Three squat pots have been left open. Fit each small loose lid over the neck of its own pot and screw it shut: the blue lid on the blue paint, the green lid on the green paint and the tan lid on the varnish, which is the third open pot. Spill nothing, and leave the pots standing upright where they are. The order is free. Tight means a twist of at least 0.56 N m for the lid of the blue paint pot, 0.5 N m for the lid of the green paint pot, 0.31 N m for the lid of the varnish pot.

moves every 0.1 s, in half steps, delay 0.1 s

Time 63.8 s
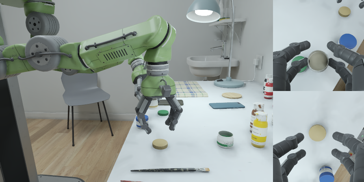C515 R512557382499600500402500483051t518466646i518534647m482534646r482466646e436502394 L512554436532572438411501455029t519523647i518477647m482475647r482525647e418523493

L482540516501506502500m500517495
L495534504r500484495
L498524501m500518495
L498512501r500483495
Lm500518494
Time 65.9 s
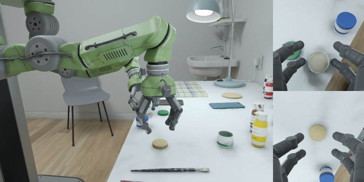C515 R512557382500600500402500483051t518466646i518534647m482534646r482466646e436502394 L507564440528572436408500460053t519534647i518466647m482466646r482534647e414527496

hold
R499510498t500501500i500498500m500499500r500501500
R499524498t500506499i500491498m500491498r500509498
R502538499t500502500i500498500m500498500r500502500
R502544499t500505499i500493499m500493499r500507499
R499538498t500499501i500502501m500502501r500498501
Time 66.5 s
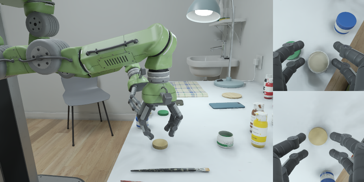C515 R513563382499600500402499482043t518470646i518529646m482529646r482471646e437505394 L507564440528572436408500460053t519534647i518466647m482465647r482535646e414527496

R497528500t500501501i500498501m500499501r500501501
R497518500i500499500m500499500r500501500
R497514502t500508498i500488497m500489497r500511497
R497510500t500501500i500499500m500499500r500501500
R498508501t500508498i500489498m500490498r500510498
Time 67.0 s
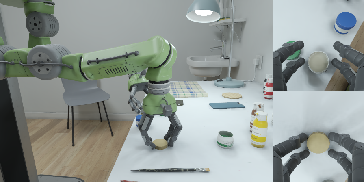C515 R513570382500600500402500483033t518474646i518523645m482524645r482476645e436509393 L507564440528572436408500460053t519534647i518466647m482465647r482535646e414527496

Rt500511497i500486496m500486497r500513497
Rt500512497i500483495m500484495r500516495
R497502500t500508498i500489496m500491497r500510497
Rt500512496i500482493m500485494r500517494
Rt500515495i500477491m500480492r500522492
Rt500516494m500479491r500523491
R496502501500500500500i500477491
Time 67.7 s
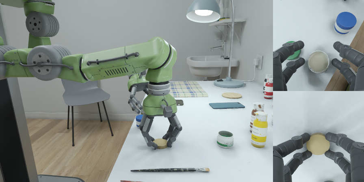C515 R513570382500600500402500483025t519478645i518520645m482519644r482480645e436509394 L507564440528572436408500460053t519534647i518466647m482465647r482535646e414527496

Rm500480492
hold
hold
R497476500 L495474506
R496450501500498500500 L492446516499500498500
R494426512500490497500 L489424531496500498500
